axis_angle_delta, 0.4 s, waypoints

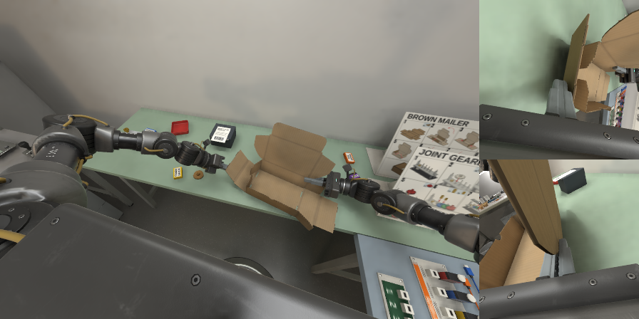R 565 -147 64, 13 96 -25, 97 -18 -16, 3. L 509 191 70, 34 -67 -66, -15 -73 67, 0. Base. Camera 121 23 661, 60 19 -78, 30 -95 0

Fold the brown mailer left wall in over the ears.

right position: -0.2 0.1 -0.7; rotation: -0.65 0.56 0.51 1.5; gripper: 0.0
left position: 3.8 -3.4 2.5; rotation: 0.08 0.99 -0.08 2.0; gripper: 4.5
base: 0.0 0.0 0.0
